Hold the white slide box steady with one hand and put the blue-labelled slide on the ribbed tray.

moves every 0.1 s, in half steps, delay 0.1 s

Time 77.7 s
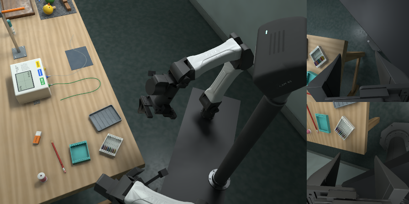C554 R510734407467591477589538523075 L517740341525583549560526424075

R401538453459540479500 L463518511490576567500
R402542453461540480500 L460516514491576565500
R402544453462540478500 L458516517489576565500
R402544453462538478500 L455516520489576565500
R405546457463538479500 L448514526488576566500
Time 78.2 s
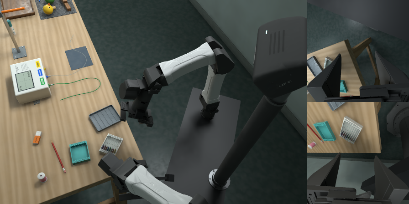C554 R493743401474591467596526496075 L515743343515592536512534407075

R409548463465536479500 L442514530488574566500
R429550469469532474500 L438512535488574566500
R450554475474530470500 L434510540488574566500
R465550481477526471500 L432510545488572566500
R475546483481522473500 L429510551487572568500
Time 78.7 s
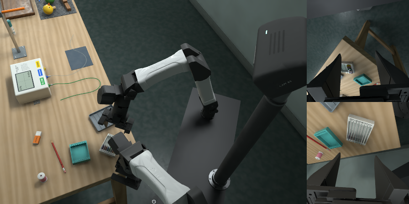C554 R479752396479588458596511475075 L510745348497596527462524411075

R480540485484518476500 L429510557487572568500
R483532489486514481485 L428508564486572570485
R489524491 L427504572484570571500
R496516494492508488470 L426500580484568571483
R497510497 L429506579481566572500
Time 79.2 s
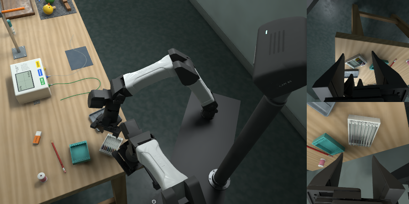C554 R474758394484587454594500467060 L503749355476594524425498434060

R499508497495506491485 L433516568477564571485
L437522563473562571500
R503510499495504491486 L440524566471560575486
L447526567469558576500
R502510501497504492491 L451528566464554576493
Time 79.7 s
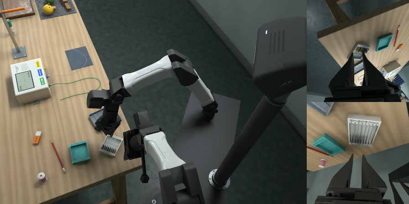C554 R473758394484587453594499466016 L495752367453584526413462468016

R502510501 L456528566463548574500
L462528562464544572500
L469524559466536566500
L478514558471530560500
L485508552478522549500
